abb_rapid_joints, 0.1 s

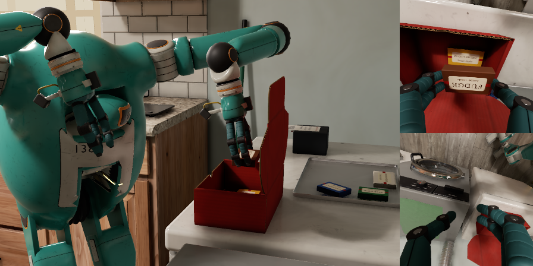R joints 94 71 -54 130 95 -82 -62, 399 -115 206, 24 26 -94, -80 59 -4, 37, tips 0 -28 145, 12 27 146, -12 27 146. L joints 95 81 -74 133 -95 88 -157, 393 257 123, 20 16 -97, -63 78 0, 80, tips 0 51 145, 12 -46 146, -12 -46 146. Torso joints 462. Base. Camera 1234 -485 435, -79 57 -23, 59 81 -1
T_ROB_R: MoveAbsJ [93.5,70.8,-54.1,129.7,95.0,-81.7,-61.8], vmax, fine, tool0;
T_ROB_R: g_MoveTo 37.1;
T_ROB_R: Set_thumb [0.0,-27.5,145.0];
T_ROB_R: Set_index [11.5,26.7,146.2];
T_ROB_R: Set_middle [-11.5,26.7,146.2];
T_ROB_L: MoveAbsJ [94.6,81.1,-73.9,133.3,-95.5,88.4,-156.6], vmax, fine, tool0;
T_ROB_L: g_MoveTo 79.6;
T_ROB_L: Set_thumb [0.0,50.7,145.3];
T_ROB_L: Set_index [11.5,-46.0,146.2];
T_ROB_L: Set_middle [-11.5,-46.2,146.4];
Set_torso [461.8];
Set_base [0.0,0.0,0.0];

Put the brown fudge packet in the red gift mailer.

T_ROB_R: MoveAbsJ [93.6,70.7,-54.1,129.7,95.1,-81.7,-61.7], vmax, fine, tool0;
T_ROB_R: g_MoveTo 37.4;
T_ROB_R: Set_thumb [0.0,-27.8,145.1];
T_ROB_R: Set_index [11.5,26.9,146.1];
T_ROB_R: Set_middle [-11.5,26.9,146.1];
T_ROB_L: MoveAbsJ [89.9,77.9,-76.4,133.8,-104.7,85.1,-155.2], vmax, fine, tool0;
T_ROB_L: g_MoveTo 64.9;
T_ROB_L: Set_thumb [0.0,33.0,144.3];
T_ROB_L: Set_index [11.5,-32.5,145.6];
T_ROB_L: Set_middle [-11.5,-32.0,145.5];
